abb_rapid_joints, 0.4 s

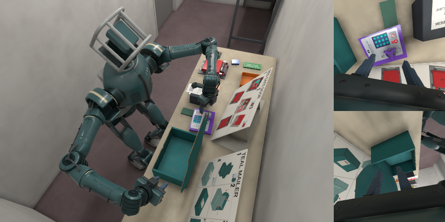R joints 102 64 -93 73 134 -91 -78, 497 -336 975, 0 66 -75, -100 0 0, 35. L joints 103 38 -91 102 102 -95 52, 447 142 928, -1 0 -100, 20 98 -1, 68. Torso joints 278. Base. Camera 716 -503 1833, -39 45 -80, 81 58 -6
T_ROB_R: MoveAbsJ [102.1,64.0,-93.2,72.6,133.8,-90.8,-78.0], vmax, fine, tool0;
T_ROB_R: g_MoveTo 34.7;
T_ROB_L: MoveAbsJ [102.6,37.8,-91.0,101.6,101.7,-94.6,52.5], vmax, fine, tool0;
T_ROB_L: g_MoveTo 68.0;
Set_torso [277.8];
Set_base [0.0,0.0,0.0];

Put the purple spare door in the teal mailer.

T_ROB_L: MoveAbsJ [102.4,37.3,-91.0,99.8,101.0,-94.5,51.9], vmax, fine, tool0;
